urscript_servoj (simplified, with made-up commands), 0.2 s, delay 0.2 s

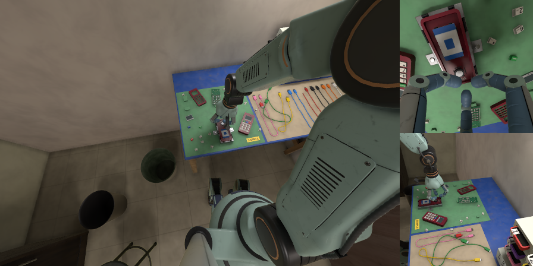R joints -15 15 124 3 28 -46, 368 125 42, 5 8 -100, 52 85 10, 18, tips 0 -17 133, 15 9 132, -15 9 132. Torso joints 217. Base. Camera 35 213 619, 41 2 -91, 5 -100 0
servoj([-0.2678, 0.2546, 2.1561, 0.0480, 0.4913, -0.7992])
rq_move(222)
set_thumb([0.000, -0.017, 0.133])
set_index([0.015, 0.009, 0.132])
set_middle([-0.015, 0.009, 0.132])
set_torso([0.217])
set_base([0.000, 0.000, 0.0000])

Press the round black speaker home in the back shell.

servoj([-0.2481, 0.2962, 2.1383, 0.0030, 0.4947, -0.7787])
rq_move(223)
set_index([0.014, 0.009, 0.132])
set_middle([-0.015, 0.008, 0.133])
